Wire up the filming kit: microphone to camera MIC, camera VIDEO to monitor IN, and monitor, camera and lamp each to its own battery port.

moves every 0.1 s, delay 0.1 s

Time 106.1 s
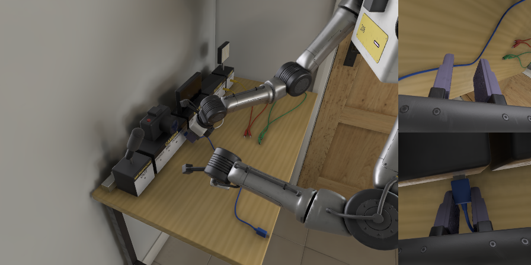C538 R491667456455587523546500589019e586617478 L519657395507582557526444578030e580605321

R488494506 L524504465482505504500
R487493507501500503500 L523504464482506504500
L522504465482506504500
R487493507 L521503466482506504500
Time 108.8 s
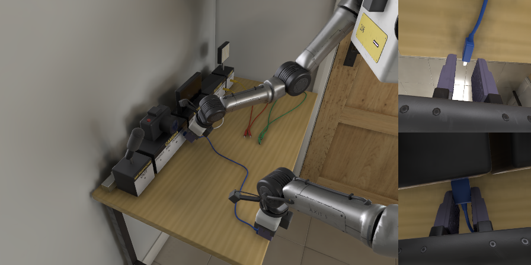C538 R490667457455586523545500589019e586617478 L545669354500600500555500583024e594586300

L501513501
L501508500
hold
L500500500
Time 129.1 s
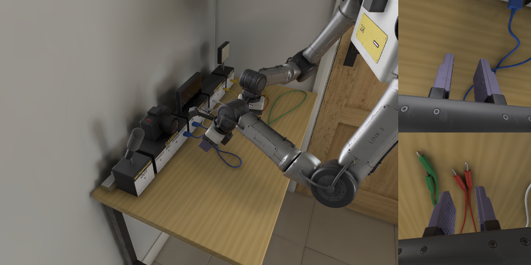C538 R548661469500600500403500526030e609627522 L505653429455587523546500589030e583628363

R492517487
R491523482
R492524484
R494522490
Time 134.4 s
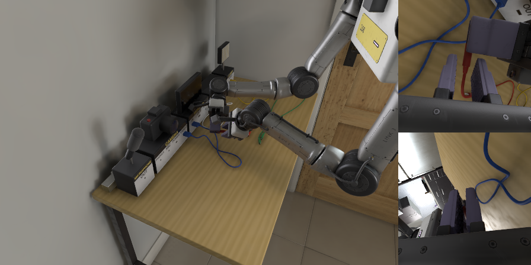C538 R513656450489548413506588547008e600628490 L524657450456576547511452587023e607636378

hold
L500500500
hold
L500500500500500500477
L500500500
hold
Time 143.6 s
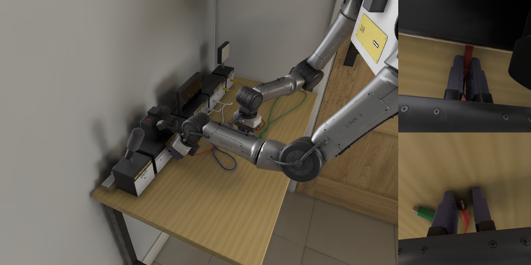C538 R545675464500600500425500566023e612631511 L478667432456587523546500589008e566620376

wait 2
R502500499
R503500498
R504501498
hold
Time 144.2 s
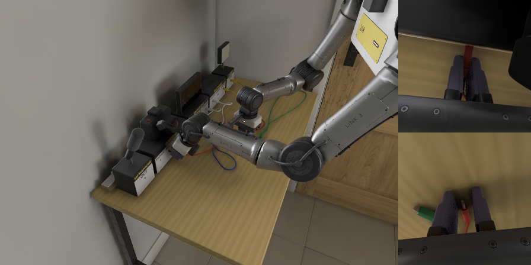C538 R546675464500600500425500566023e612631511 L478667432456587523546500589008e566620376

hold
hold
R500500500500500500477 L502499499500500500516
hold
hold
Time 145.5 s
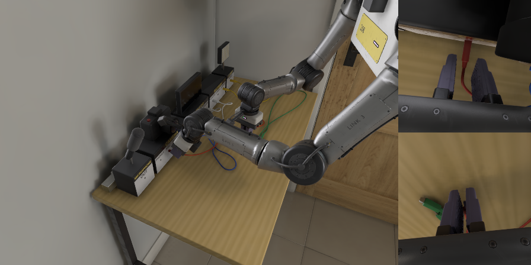C538 R546670463500600499425500566008e612631511 L480661431456587523545500589024e567621373

R483483488489513500500 L522489498509496499500
R481489487488514500500 L523496500510495498500
R480491487488514499500 L522498501510495498500
R480491487488514498500 L521498501510495498500
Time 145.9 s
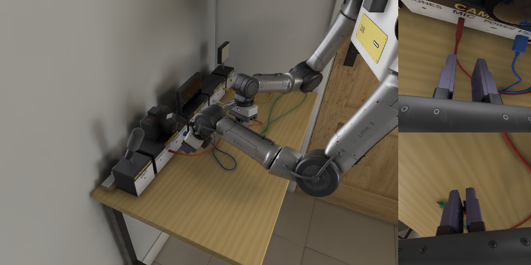C538 R539662459498599485438511578008e609631506 L489656430456584531540488591024e575625368

R480493487488515498500 L519497501511496498500
R480494487488515498500 L517497503511496498500
R481494487488514497500 L516498503510495498500
R480494487488513496500e493497479 L515498505510495497500
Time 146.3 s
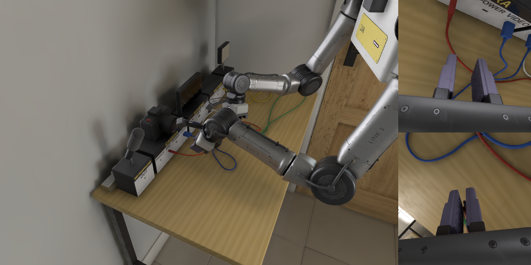C538 R530659454496595468456527586008e606631499 L497655430456580541533472590024e584629366

R480495487488513496500 L514498504510496497500
R480496487488513495500 L514497504511496497500
R481498488488513494500 L514498504511496497500
R481498488487513494500 L515498505510496497500
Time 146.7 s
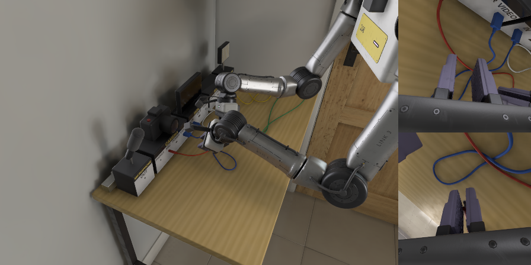C538 R522656448494588452476545586008e602629491 L504654432457575549526458587024e592632365

R480499487487513494500 L515497504510496497500
R481500487488512493500 L516497504511496496500
R482500488489510493500 L516497503511497496500
R484500491490509494500 L517498503510497496500
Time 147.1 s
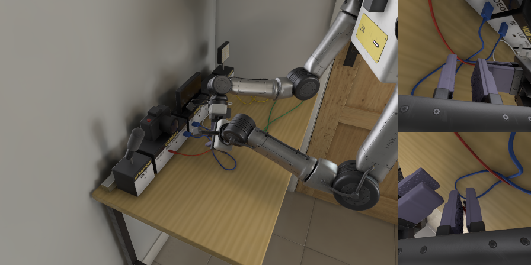C538 R513656443492578438496562578008e598626484 L510653434457569558518443581024e599634366

R488501493492507495500 L517498503510496496500
R493500495495504496500 L515502507509497497500
L509508512506498498500
R499500500 L503513515503499499500
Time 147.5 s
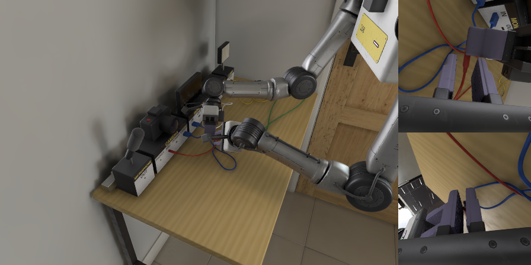C538 R508656440491571430509571570008e593623481 L517652435458563566511432572024e607635366

L499513515
L498510511
L499505505500500500500
hold
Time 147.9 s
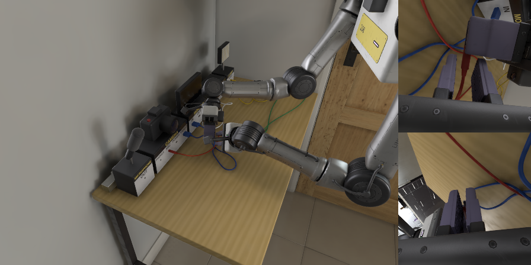C538 R508656440491571430509571570008e593623481 L518657441458561567509429570024e608636370

hold
hold
L500500500500500500476
hold
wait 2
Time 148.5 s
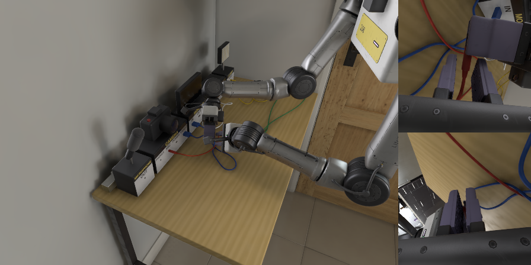C538 R508656440491571430509571570008e593623481 L518658441458561567509429570024e608636371

hold
hold
hold
hold
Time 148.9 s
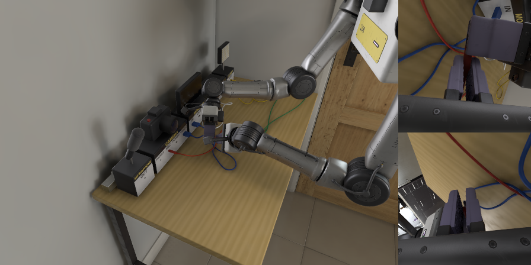C538 R508656440491571430509571570008e593623481 L518658441458561567509429570008e608636371

hold
hold
R500500500500500500522
hold
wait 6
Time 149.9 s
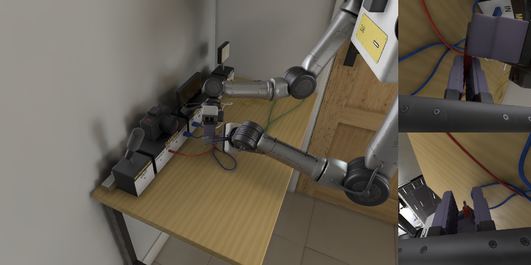C538 R508656440491571430509571570028e593623481 L518658441458561567509429570008e608636370

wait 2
R500496504
R502487513
R506485518502498503500 L496500497498501500500
R514491516506493506500 L488501489494502502500
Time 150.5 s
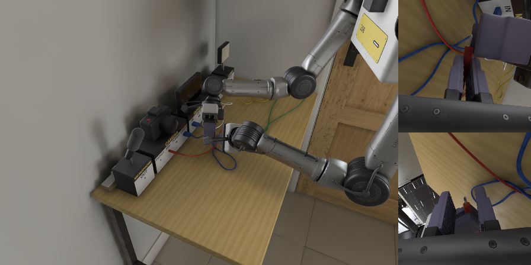C538 R508654442491571430509571570030e594623482 L518658441458561567509429570008e608636371

R519499510509489509500 L479502479490503504500
R521503507511487510500 L472503471486505506500
R522505505511486509500 L467503467484506506500
R521505506510486509500 L465503465483506506500
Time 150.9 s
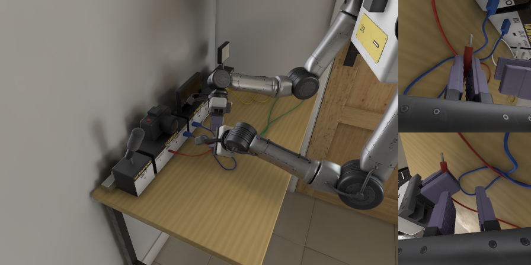C538 R515652447492578438491562578030e599627487 L510659434458567560516440578008e600634366

R521505506510486508500 L465502465482507506500
R521504506510486508500 L466503466482507505500
R521504505510485507500 L465503465482507504500
R521505506510485507500 L465502465482507504500
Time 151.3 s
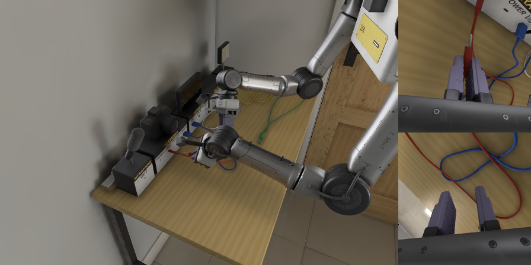C538 R525654449493586449468547582030e605630493 L495660419456577546529464588008e586628358

R521505506510485507500 L465502465482508504500
R522505506510484506500 L466503466483508503500
R521504506510484505500 L467505469485507503500
R521504506510484504500 L469508475489505502500
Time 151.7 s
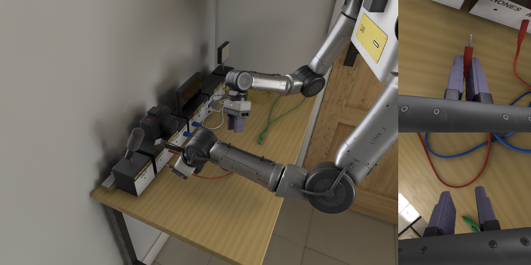C538 R534656452495592461445530578030e610632500 L479661405456585530541489591008e573620354

R521504506510484504500 L474512483494503501500
R521504506510484504500 L480514491497501500500
R521504506510484503500 L487511495
R522504507509483502500 L494505498
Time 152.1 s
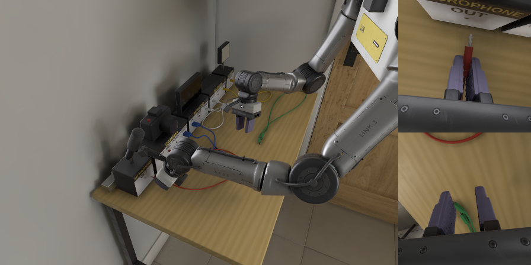C538 R543658454496597474426515566030e613632507 L468666397456587523546500589008e564615357

R521504506509483502500
R521504506510483501500
R520503506509484501500
R520503506509485500500
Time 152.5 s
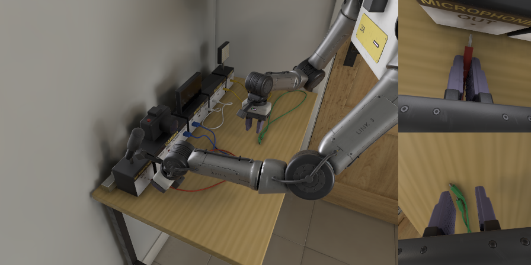C538 R552659456498599488412504547030e614631513 L466667396456587523546500589008e562614358

R517503505508487500500
R513502503506490499500
R508501502503493499500
hold
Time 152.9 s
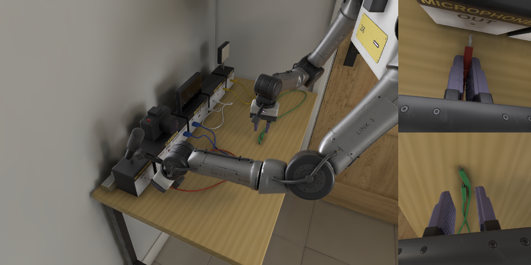C538 R559660458500600499404500529030e615630517 L466667396456587523546500589008e562614358

hold
hold
R498505495500496500490 L497500501
R497511490500492500500 L494501503
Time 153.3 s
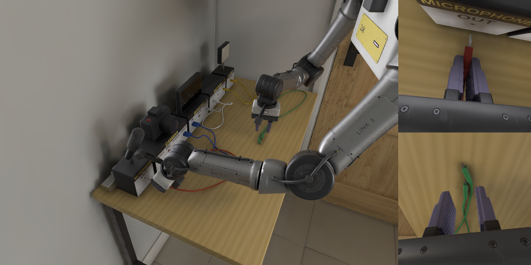C538 R560661459500600500404500527030e614630518 L466667396456587523546500589008e562614358

R496515485500488500500 L493500504
R496517484500486500500 L494500503
R497518487500489500500 L495500502
R498519492500494500500 L495499502
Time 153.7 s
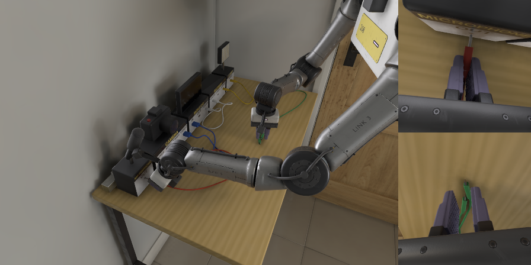C538 R559666453500600500401500511020e611630515 L464667398456587523546500589008e560613360

R499517497500497500500 L495498503
R499514499 L493498504
R499508500 L491497504501500501500
R499503500 L491496504
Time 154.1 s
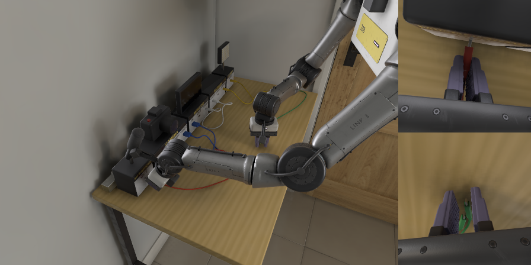C538 R558674451500600500400500505020e610630514 L462667398456587522546500589008e558612362

L490495505501500502500
L488493506
L489493505
L490493505501500503500
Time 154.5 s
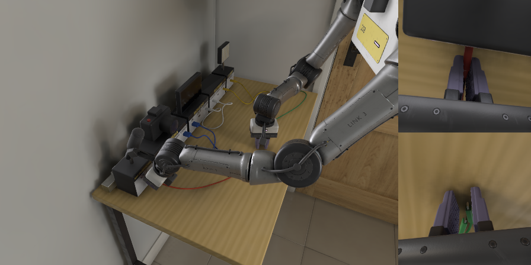C538 R559675451500600500400500505020e611630514 L461667399457587523546500589008e556611364

hold
hold
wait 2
R494499502
R493498503 L490493505
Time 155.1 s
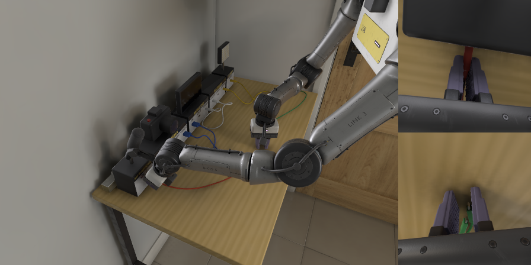C538 R559675451501600500400501505020e611630514 L461667399456587522546500589008e556611364

R493498503
hold
hold
hold
L494495503501500502500
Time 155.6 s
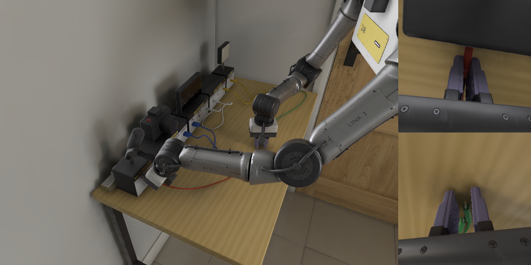C538 R558675451501600500400501505020e610630514 L461667399456587522546500589008e556611364

L497497501501500501500
L499499500
L501500500
hold
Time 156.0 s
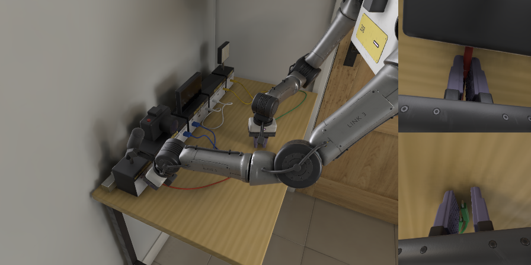C538 R557674452500600500400500505020e610630514 L461667399456587523546500589008e557611364

L501500500500500500500
hold
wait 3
R502500499
R504501498
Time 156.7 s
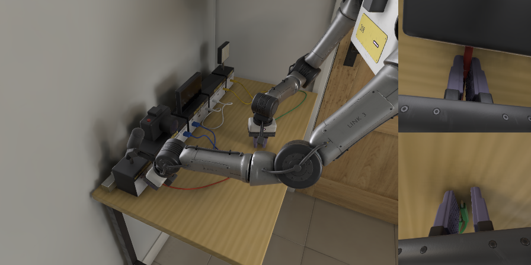C538 R557674452500600500400500505020e610630514 L461667399456587523546500589008e557611363

R504501498
hold
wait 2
R501500500500500500480 L501500499500500500518
hold
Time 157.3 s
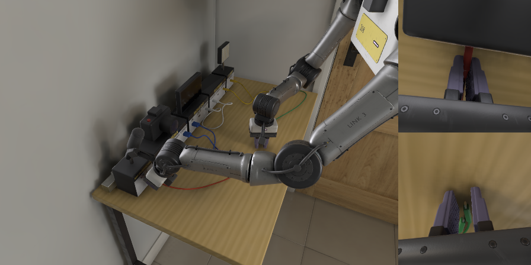C538 R558675451500600500400500505020e611630514 L461667399456587523546500589008e557611363

hold
hold
L501500500
hold
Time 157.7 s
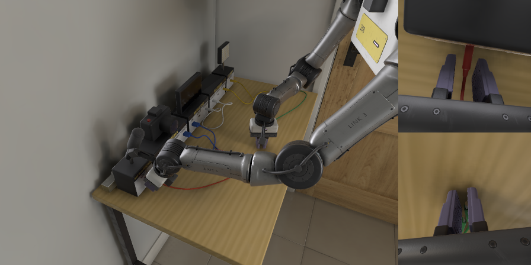C538 R558675451500600500400500505008e611630514 L461667399456587523546500589026e557612363

hold
hold
R500494500e502501498 L501496499
R500483500 L503488498
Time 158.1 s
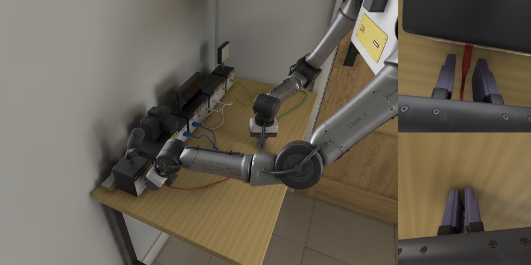C538 R558674451500600500400500505006e611630514 L461667399456587523546500589026e558612363

R497476498498503500500 L505482497
R492475497495507501500 L506480498
R487480496493511500500 L509483501501499500500
R484487495491514500500 L514487502502498500500
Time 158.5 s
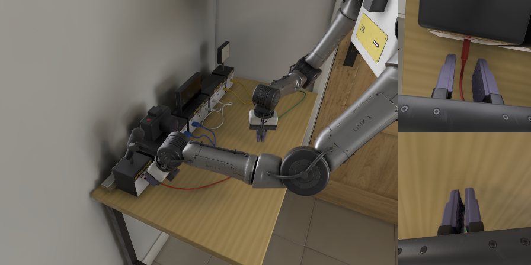C538 R556665450499600495401500511006e610630513 L463660398456587523546500589026e559612359

R483493494490516499500 L517492505503498499500
R484495494490516499500 L519495507504498499500
R482494494489515499500 L519497508504497499500
R482494494489515498500 L519498508504497499500
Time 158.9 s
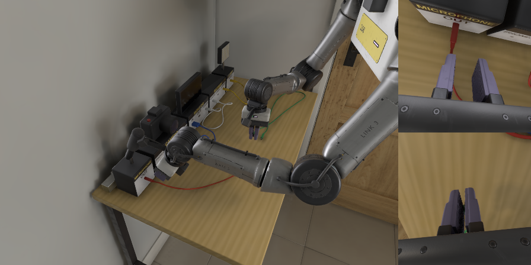C538 R549661448498598481406504533006e611631510 L471656400456586526542495590026e565615355

R483495494489516497500 L519499509504497499500
R483496494490516497500 L519498509505497499500
R483497494490515496500 L518498510505497499500
R482497493489514496500 L518498511505497499500
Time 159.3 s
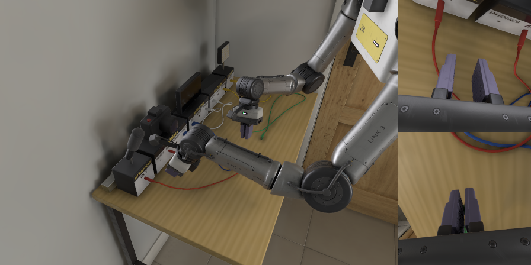C538 R541660446496594467416515553006e611631505 L479656404456585529538488592026e571619353

R482498494489514495500 L517498511504497499500
R483499494489514495500 L517498512504497499500
R483499494489514494500 L517498513505497499500
R483499494489514493500 L516498513505496499500
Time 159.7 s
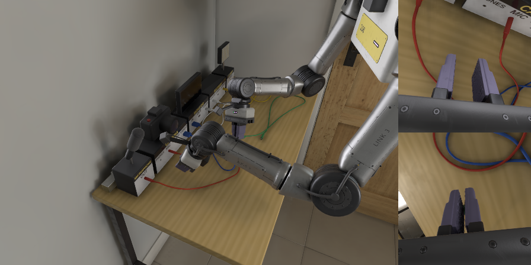C538 R534659443494588452430531565006e610632500 L487655409456584532533482593026e577623353

R482498495489514493500 L516498514505496499500
R482498495489513493500 L515497515505497498500
R482498494489513492500 L515498514505497498500
R482499494489513491500 L515497514505497499500
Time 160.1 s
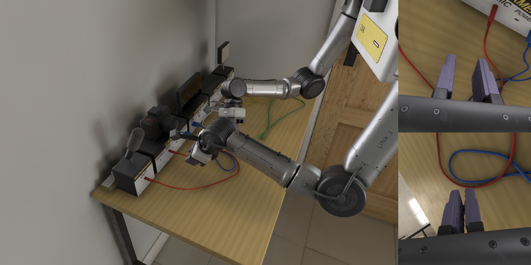C538 R526658441493579440448549570006e607631494 L493654415456582536528474593026e583626355

R483499494489512491500 L516498514506497499500
R483498495489511491500 L517498514506497498500
R482498495489511490500 L517498513505496498500
R483498494488511490500 L516497513505496498500
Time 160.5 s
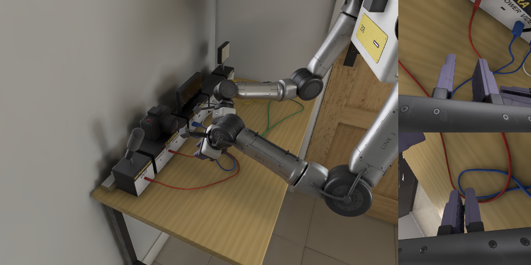C538 R519658439491569428469566568006e603629489 L501653420456580540523466591026e588629358

R483498495488511489500 L516497513505497498500
R483497495489510489500 L517498512505497498500
R483497495489509489500 L517498512504497499500
R484497495490508489500 L517498512504497499500
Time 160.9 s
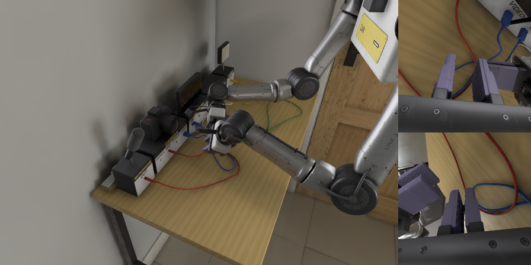C538 R511657437490557419490581558006e598626484 L508651425456578544517459590026e594632361

R487499496491507491500 L517499512505497498500
R490498497493505493500 L516501513505497498500
R494499498496503496500 L512505513504498499500
L506511513502499499500
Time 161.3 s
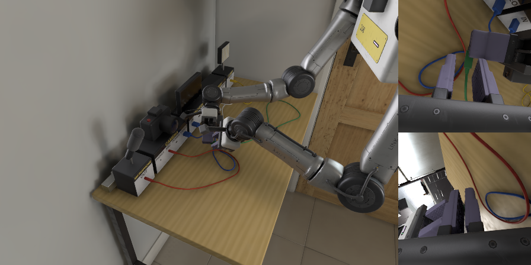C538 R506656435489548413505588548006e592623482 L515651431455576547512453588026e601634364

L501514512
L498516510
L498512507
hold
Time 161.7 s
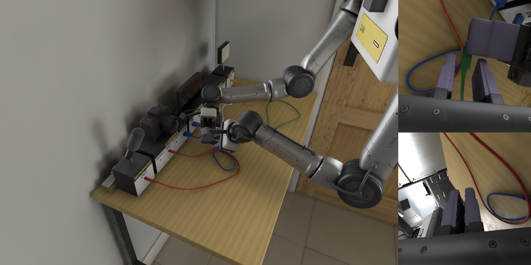C538 R506656435488548413506588548006e592622482 L515658435456576547511452587026e603635368

L500501500
hold
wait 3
R499501501
hold
